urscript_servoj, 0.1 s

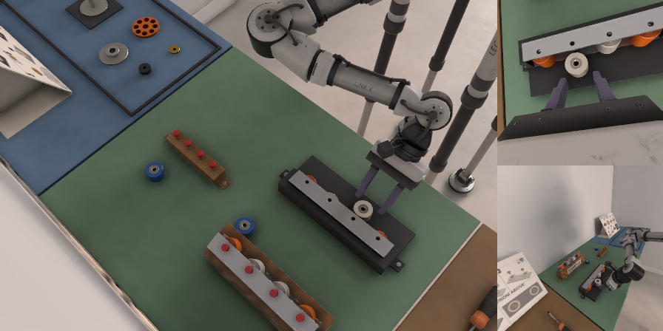R joints 17 79 -106 137 34 -99 -76, 560 285 34, 61 16 -78, 26 -97 1, 48. Torso joints 630. Base. Camera 990 577 986, -23 -45 -86, -86 51 -4
servoj([0.3039, 1.3796, -1.8429, 2.3996, 0.5865, -1.7283, -1.3192])
rq_move(144)
set_torso([0.630])
set_base([0.000, 0.000, 0.0000])

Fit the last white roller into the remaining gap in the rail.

rq_move(191)
